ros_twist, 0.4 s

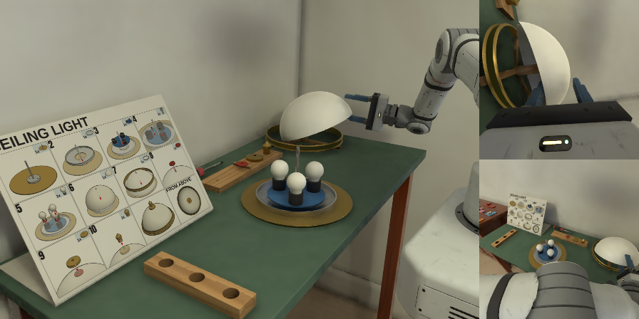R 624 -521 138, 96 27 10, -9 -2 100, 55. Base. Camera -10 744 497, 61 -70 -37, -76 -65 -1

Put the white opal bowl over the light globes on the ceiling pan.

twist: {linear: {x: 0.059, y: 0.017, z: 0.066}, angular: {x: 0.09, y: -0.30, z: 0.01}}
gripper: {position: 0.039}
cmd_vel: {linear: {x: 0.000, y: 0.000}, angular: {z: 0.000}}
